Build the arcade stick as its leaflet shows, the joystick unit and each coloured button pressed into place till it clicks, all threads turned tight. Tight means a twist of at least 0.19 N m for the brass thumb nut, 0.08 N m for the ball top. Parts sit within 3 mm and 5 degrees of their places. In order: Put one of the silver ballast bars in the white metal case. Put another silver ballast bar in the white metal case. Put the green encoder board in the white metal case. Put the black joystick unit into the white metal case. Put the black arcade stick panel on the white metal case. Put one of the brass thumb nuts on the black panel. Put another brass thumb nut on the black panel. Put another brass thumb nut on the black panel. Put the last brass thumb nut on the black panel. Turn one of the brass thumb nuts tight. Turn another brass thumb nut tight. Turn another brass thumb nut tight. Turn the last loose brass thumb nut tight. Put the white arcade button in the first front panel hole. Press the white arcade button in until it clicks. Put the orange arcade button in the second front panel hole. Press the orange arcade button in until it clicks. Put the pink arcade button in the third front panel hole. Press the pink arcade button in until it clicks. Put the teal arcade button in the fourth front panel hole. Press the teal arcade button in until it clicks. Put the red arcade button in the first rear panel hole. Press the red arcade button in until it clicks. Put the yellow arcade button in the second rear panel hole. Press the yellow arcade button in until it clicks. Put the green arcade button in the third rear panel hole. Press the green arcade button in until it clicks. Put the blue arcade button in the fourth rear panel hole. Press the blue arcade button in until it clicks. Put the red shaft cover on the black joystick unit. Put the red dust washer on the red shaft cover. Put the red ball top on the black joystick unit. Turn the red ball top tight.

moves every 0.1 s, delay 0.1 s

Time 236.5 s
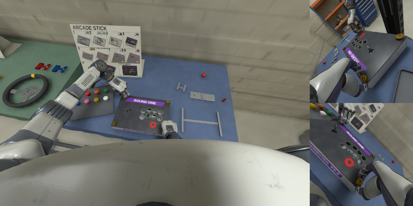C562 R512666290501600500478500597025t514527624i524567626m506568626r490540557l478540553e592626229 L442666351499600500403499525025t516473624i524433626m506433625r491459557l478459552e398605284 E497562

R500499500500442501500m500499500l500500502 L500500499500442500500r500500501
R500499500500442501500r500501505 L500499499500442500500t499500500r499500503l500500502
R501499501499445501500r500500504l501498503 L501499499501446499500r499501504l501502503e488516456
R501500501499447501500r500499503l501498503 L501500499501447499500l501502503
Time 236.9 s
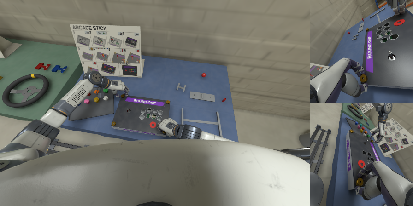C562 R512666289501600501420500560025t514527624i524568626m507568626r490540561l478540555e608616247 L442666351499600499410499457026t516474624i524433626m506433625r490460559l478459554e390609271 E497562

R501500502499448501500r500500502 L502500499501448500500i499500500l501501503e509523465
R501499502499447501500r500500502l500500502 L502499499501447500500r500500502
R500499502499446501500 L502500500501445500500r500500502l500500502
R499499501499445501500t501499500r500500502 L501500500501444500500r500500502l500500502
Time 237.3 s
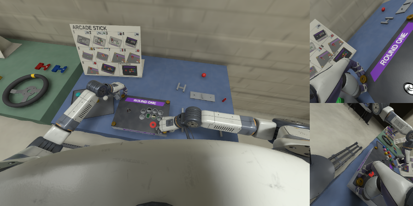C562 R512666290501600501402501482026t514527624i524568626m506568626r490540564l479538558e613600278 L442666350501600499470500405026t515474624i523433626m506433625r490461562l479461557e396621255 E497562

R499499501499443500500l500501501 L501500500500443501500r500500502
R498499501499441500500t501503500i500495499m500495499l500501501 L501500500500442501500t500497500i500504500m500504500r500499503l500500502
R498499501499450500500i500493499m500499499 L502500500500450501500t500496500i500505500m500505500
R498499500499462500500 L502500500500462501500t500496500i500506500m500505500e540508510
